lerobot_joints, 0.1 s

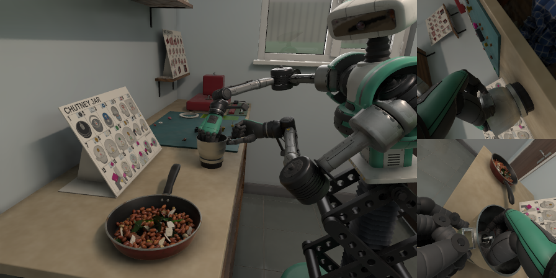R joints 93 42 -94 90 105 -50 -42, 545 -73 856, 7 -2 -100, 18 98 -1, 17, tips 16 25 124, 14 70 125, 6 45 63, -10 43 56, -22 41 51. L joints 53 11 -83 110 -28 -81 -4, 482 -100 892, 86 40 -30, -42 91 0, 11, tips 15 -28 124, 15 -65 125, 7 -45 63, -10 -43 56, -22 -41 51. Torso joints 215. Base. Camera 394 934 1244, 15 -94 -32, -98 -17 3
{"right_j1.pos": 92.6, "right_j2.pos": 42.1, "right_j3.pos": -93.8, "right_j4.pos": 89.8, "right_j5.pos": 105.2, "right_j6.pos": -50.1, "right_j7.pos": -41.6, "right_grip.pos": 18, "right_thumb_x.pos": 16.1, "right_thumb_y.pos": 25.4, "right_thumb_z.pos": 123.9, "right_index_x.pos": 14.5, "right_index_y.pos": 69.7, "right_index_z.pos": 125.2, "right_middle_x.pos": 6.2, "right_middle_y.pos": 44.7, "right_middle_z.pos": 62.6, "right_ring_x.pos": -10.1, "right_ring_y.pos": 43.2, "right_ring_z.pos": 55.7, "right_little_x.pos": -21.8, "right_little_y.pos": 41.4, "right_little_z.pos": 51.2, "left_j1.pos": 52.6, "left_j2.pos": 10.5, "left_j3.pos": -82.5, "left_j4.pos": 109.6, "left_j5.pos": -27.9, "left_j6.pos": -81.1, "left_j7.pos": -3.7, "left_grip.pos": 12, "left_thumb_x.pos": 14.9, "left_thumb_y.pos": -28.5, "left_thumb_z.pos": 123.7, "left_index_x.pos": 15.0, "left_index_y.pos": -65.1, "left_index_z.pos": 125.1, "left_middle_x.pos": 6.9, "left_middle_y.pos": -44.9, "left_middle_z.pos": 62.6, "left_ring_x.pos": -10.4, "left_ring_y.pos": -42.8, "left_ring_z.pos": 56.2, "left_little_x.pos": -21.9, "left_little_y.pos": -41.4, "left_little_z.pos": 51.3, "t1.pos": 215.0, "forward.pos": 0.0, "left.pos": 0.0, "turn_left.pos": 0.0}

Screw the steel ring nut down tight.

{"right_j1.pos": 97.4, "right_j2.pos": 44.7, "right_j3.pos": -100.8, "right_j4.pos": 99.0, "right_j5.pos": 85.7, "right_j6.pos": -41.6, "right_j7.pos": -5.4, "right_grip.pos": 2, "right_thumb_x.pos": 19.8, "right_thumb_y.pos": 55.5, "right_thumb_z.pos": 113.1, "right_index_x.pos": 19.7, "right_index_y.pos": 39.1, "right_index_z.pos": 114.2, "right_middle_x.pos": 6.2, "right_middle_y.pos": 44.5, "right_middle_z.pos": 63.3, "right_ring_x.pos": -10.2, "right_ring_y.pos": 43.5, "right_ring_z.pos": 55.4, "right_little_x.pos": -21.4, "right_little_y.pos": 41.1, "right_little_z.pos": 51.7, "left_j1.pos": 52.5, "left_j2.pos": 10.6, "left_j3.pos": -82.5, "left_j4.pos": 109.5, "left_j5.pos": -28.1, "left_j6.pos": -81.0, "left_j7.pos": -3.5, "left_grip.pos": 0, "left_thumb_x.pos": 21.4, "left_thumb_y.pos": -63.5, "left_thumb_z.pos": 107.8, "left_index_x.pos": 21.7, "left_index_y.pos": -30.3, "left_index_z.pos": 108.5, "left_middle_x.pos": 6.9, "left_middle_y.pos": -44.4, "left_middle_z.pos": 62.9, "left_ring_x.pos": -10.6, "left_ring_y.pos": -43.1, "left_ring_z.pos": 56.1, "left_little_x.pos": -21.5, "left_little_y.pos": -41.4, "left_little_z.pos": 51.3, "t1.pos": 215.1, "forward.pos": 0.0, "left.pos": 0.0, "turn_left.pos": 0.0}
